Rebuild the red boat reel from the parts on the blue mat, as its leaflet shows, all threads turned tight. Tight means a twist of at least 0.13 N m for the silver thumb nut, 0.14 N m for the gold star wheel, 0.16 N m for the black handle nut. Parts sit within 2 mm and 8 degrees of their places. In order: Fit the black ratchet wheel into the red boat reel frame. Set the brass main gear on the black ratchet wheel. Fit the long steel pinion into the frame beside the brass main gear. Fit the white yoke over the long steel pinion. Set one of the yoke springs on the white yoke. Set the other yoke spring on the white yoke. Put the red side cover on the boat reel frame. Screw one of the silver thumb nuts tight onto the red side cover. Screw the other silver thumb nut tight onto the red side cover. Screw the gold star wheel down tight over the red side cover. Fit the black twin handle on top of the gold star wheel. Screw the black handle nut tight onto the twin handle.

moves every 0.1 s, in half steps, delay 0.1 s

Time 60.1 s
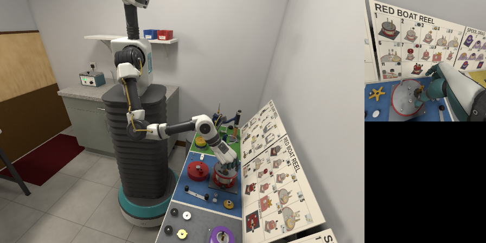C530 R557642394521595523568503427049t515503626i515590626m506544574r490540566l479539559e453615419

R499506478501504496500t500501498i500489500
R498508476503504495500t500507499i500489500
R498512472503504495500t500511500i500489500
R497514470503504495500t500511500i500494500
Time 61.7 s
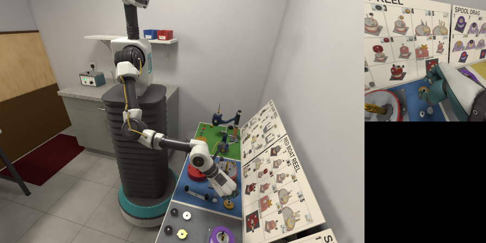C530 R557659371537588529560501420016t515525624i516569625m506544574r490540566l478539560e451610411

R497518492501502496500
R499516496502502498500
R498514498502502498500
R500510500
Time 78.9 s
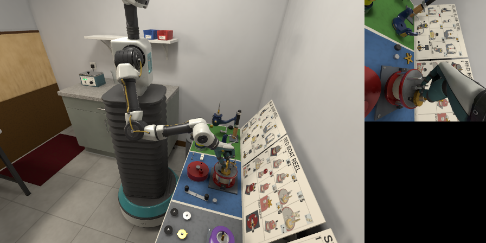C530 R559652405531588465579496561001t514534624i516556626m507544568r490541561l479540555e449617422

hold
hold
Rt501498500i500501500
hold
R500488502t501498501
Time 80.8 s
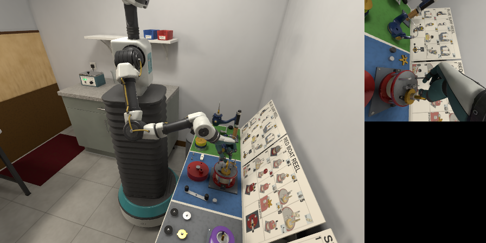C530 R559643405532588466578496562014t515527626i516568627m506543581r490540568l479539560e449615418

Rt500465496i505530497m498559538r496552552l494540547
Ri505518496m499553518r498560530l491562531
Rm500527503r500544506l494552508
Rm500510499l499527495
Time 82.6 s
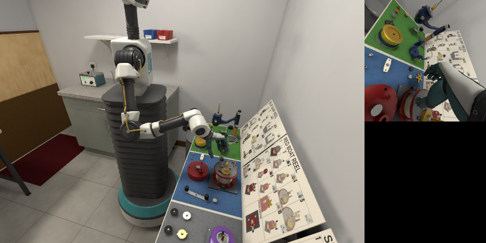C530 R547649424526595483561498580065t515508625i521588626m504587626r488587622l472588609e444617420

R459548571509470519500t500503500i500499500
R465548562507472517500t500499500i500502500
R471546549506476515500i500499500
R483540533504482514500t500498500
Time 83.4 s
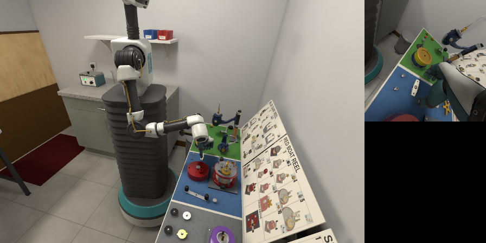C530 R535667444510599497534500594062t515508625i521585626m504586626r488587622l472588609e448623435

R500496502
hold
R500504502
R500518502
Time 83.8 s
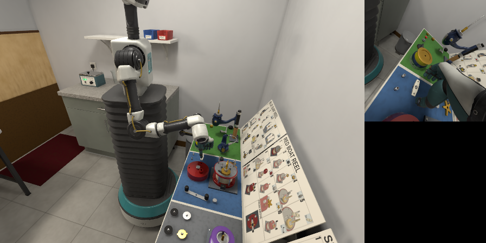C530 R535667444510599497534500594062t515508625i521585626m504586626r488587622l472588609e448623435

R500528502
R500530502
R500526502
R500522502
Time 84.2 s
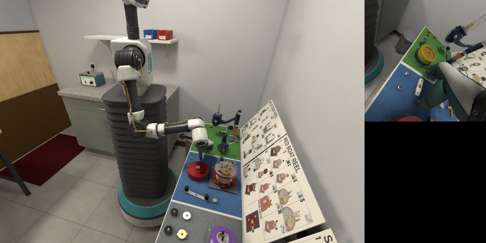C530 R535673444509600497534500594062t515508625i521585626m504586626r488587622l472588609e448624436

R498514502
hold
hold
hold
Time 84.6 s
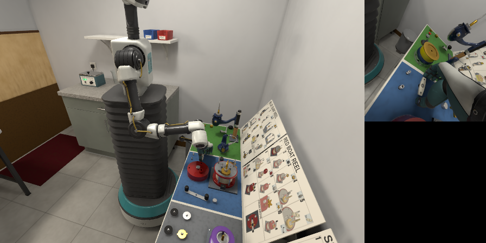C530 R535676444510599497534500594062t515508625i521585626m504586626r488587622l472588609e448624437

Rt500504500i500497500m500495500r500496500l500494500
hold
Ri500496500m500495500r500495500l500495500
Rt500504500i500496500m500495500r500495500l500497500
Rt500504500i500496500r500495500
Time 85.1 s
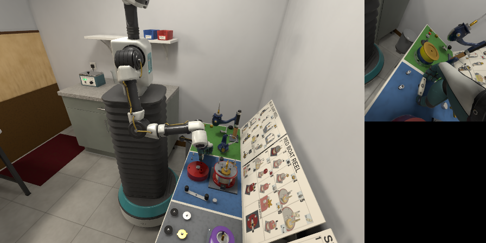C530 R535676444510599497534500594054t515512625i521582626m504581626r488582622l472582609e448624437

Ri500496500
Ri500498500l500499500
Rt500507499i500496499m500498499r500495500l500495500
Rt501511498i500495499m500497499
Ri500494499
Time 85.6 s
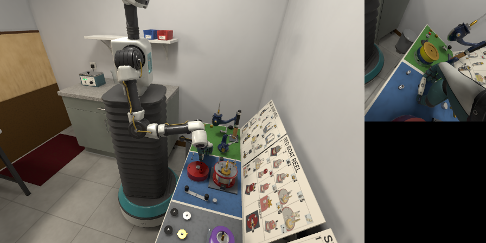C530 R535676444510599497534500594048t515515625i521579626m504577625r488577622l472579609e448624437

R500494500t501509499i500492499m500497500r500497500l500497500
R500482502t501506499i499494499
R500468502500504500500t501504500m500499500
R502456498500514500500t501503500i499496500m500501500
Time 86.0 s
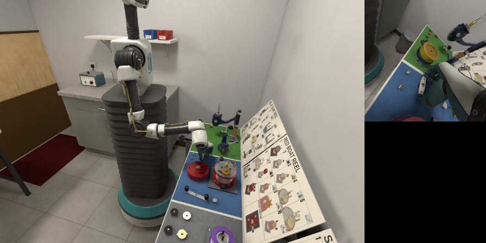C530 R535675444510599497534500594044t515517624i521579625m504573625r488572622l472574609e448624437

R505450491500526500500t500502500i500496500
R509450482500534500500t500502500i500497500
R514452475500538500500t500501500
R518454471498540500500m500501500
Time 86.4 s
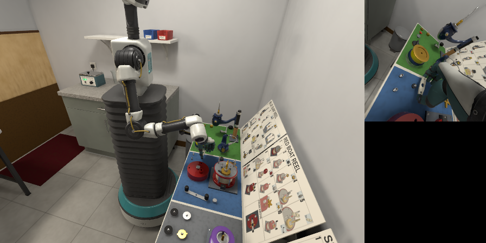C530 R536666442509599495548500588046t515515624i521579625m504574625r488572622l472574609e445623434

R520458471500540500500t500501500
R522460470500540500500i500498500
R521460468500540498500
R523460466498540498500t500503500i500497500
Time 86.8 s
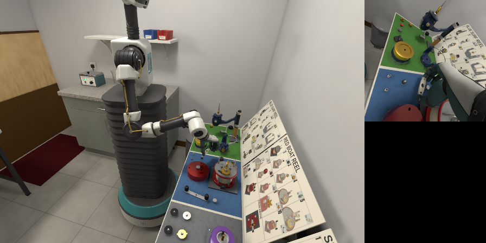C530 R540657435507600493571500571047t515514624i521579625m504575625r488572622l472574609e444622430

R521462464498538500500t500504500m500499500
R523464464500538500500r500499500
R525466464500540500500l500499500
R524468462500540500500t501503500
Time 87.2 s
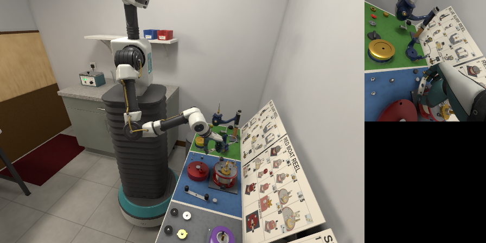C530 R544650427505599491587500549047t515515625i521579626m504575625r488572622l472574609e446621428

R524468462498540500500t501502500
R524470460498538500500i500498500
R526472459500538500500t500502500
R526476457500540500500
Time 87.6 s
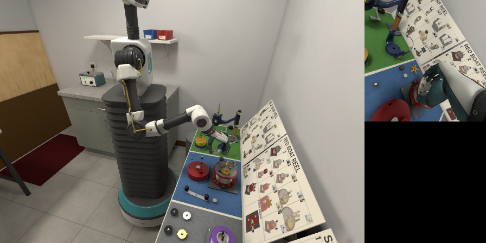C530 R550643418502599490598500519047t515515625i521579626m504574625r488571622l472573609e452620427

R528480457498540500500t500501500m500501501
R528488457498540500500
R528498459498538498500
R521514464498538498500
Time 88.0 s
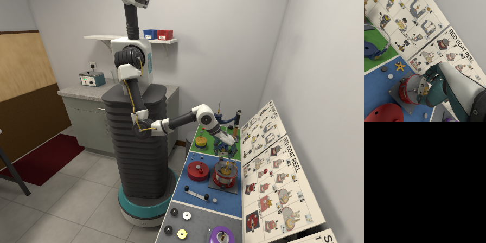C530 R555640410499599490600500494048t515514625i521579626m504575626r488571622l472573609e458619429

R516526473498536500500
R508530487500528500500
R503528495500518500500
R500516502498510498500
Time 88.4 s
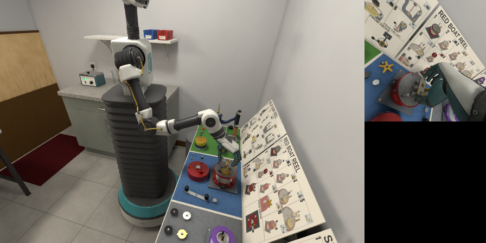C530 R559645403497599490595500470048t515514625i521579626m504575626r488571622l472573609e462619433

hold
R498496502
hold
hold
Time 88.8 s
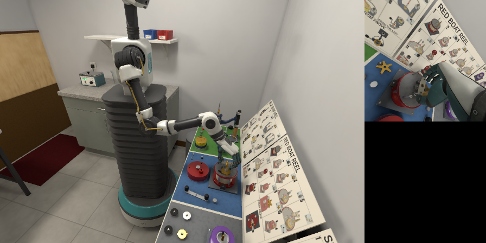C530 R559648403497599489594499466048t515514625i521579626m504575626r488571622l472573609e462620435

hold
R498496500
R496500501
R496508503
R498514502
R498518502
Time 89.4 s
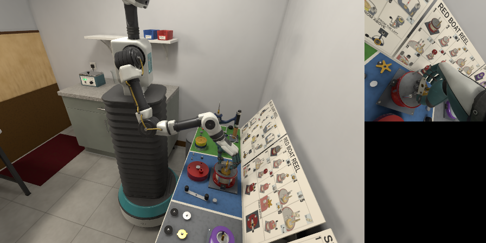C530 R559649403497599489594499466048t515514625i521579626m504575626r488571622l472573609e462620435

R498516502
R498514502
R498508502
hold
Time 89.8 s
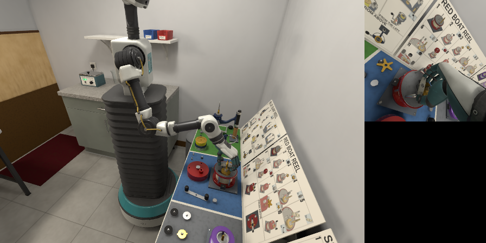C530 R559652403497599490594499466048t515514625i521579626m504575626r488571622l472573609e461620435

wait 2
Rt500501500i500499500
Rt500499500i500501500
Rt500497500i500503500m500503500r500503500l500503500
Rt500495500i500505500m500505500r500505500l500505500
Rt500495500i500505500m500509500r500512500l500513500
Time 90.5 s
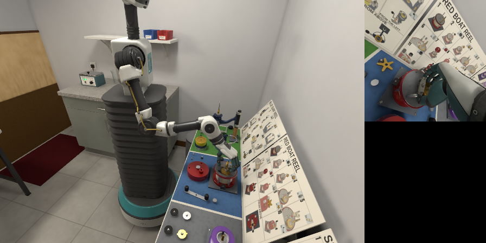C530 R558653403497599490594499466051t515513625i521581626m504577626r488572622l472574609e461620436

Rt500497500i500502500r500511500
Rt500499500m500504500
hold
R500486502
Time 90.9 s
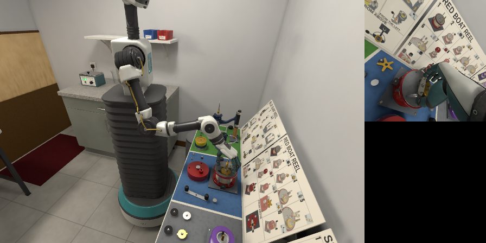C530 R558653403497599489594499466060t515509625i521584626m504584626r488584622l472586609e461620436

R500470502
R498452502500496500500t500501500
R495444505502490500500
R495454505502490500500
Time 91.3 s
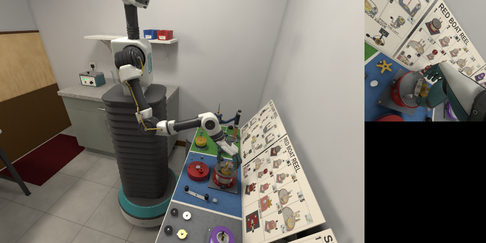C530 R558647403497599490595499467059t515510625i521584626m504584626r488584622l472586609e462620434

R497474505
hold
hold
hold
hold
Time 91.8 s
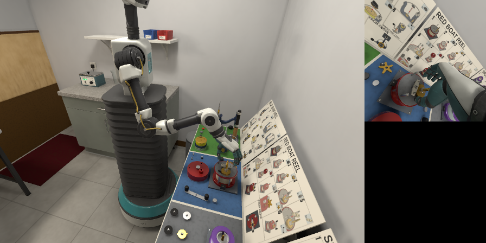C530 R558643404498599490596499471059t515510625i521584626m504584626r488584622l472586609e462619432

Rt500497500i499504500m500494498r500498499
Rt500490501i497511501m500477487r500482494l501491501
Rt500483500i495515500m501465469r501462475l505468493
Rt500482498i495514498m502468457r502461457l507453470
Rt501487497i497511497m502482466r502475455l505464454
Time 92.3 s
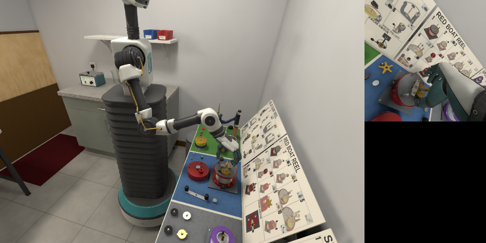C530 R558643404498599490596499471063t515500626i518595627m504561612r488564614l474574610e462619432

Rm501494483r502483463l501485459
Rm501498493l500499481
Rt500499500m500500495r500500497l500501493
Rr500500498l500501497
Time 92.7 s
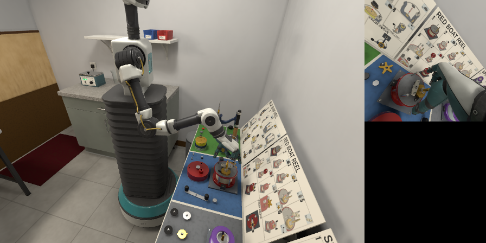C530 R558643404498599490596500471072t515488623i515606624m506543579r490540570l478538562e462619432

Rr500500498l500501498
Rr500500498
R498496502t500507502i500488502r500500498
R496488503500498500500t500512502i500483502
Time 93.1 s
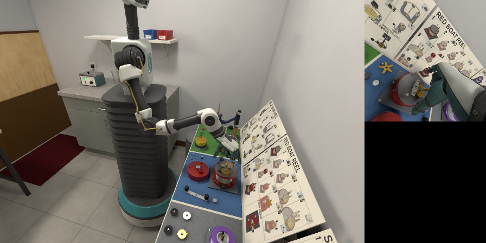C530 R558643404498600490596500471072t515487623i515606624m506544575r490540568l478539560e462619432

R493482505502496500500t500511501i500484501
R489482510502494500500t500511500i500489500
R486486514502494500500t500509500i500489500
R481490519502494500500t500511500i500488500
